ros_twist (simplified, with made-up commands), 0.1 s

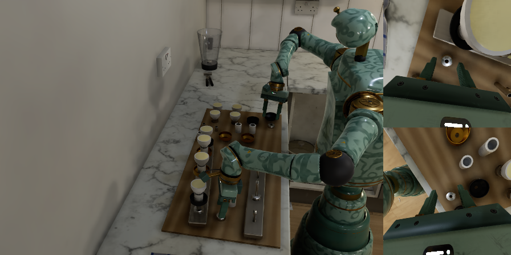R 341 -170 994, 8 25 -96, 96 -29 0, 51. L 480 437 963, 16 3 -99, 21 -98 0, 51. Base. Camera 373 1375 1821, 18 -84 -51, -98 -20 -1

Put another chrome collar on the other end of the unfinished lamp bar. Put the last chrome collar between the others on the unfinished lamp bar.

right_twist: {linear: {x: -0.021, y: -0.100, z: -0.089}, angular: {x: 0.10, y: 0.03, z: 0.37}}
right_gripper: {position: 0.051}
left_twist: {linear: {x: 0.000, y: 0.000, z: 0.000}, angular: {x: 0.00, y: 0.00, z: 0.00}}
left_gripper: {position: 0.051}
cmd_vel: {linear: {x: 0.000, y: 0.000}, angular: {z: 0.00}}
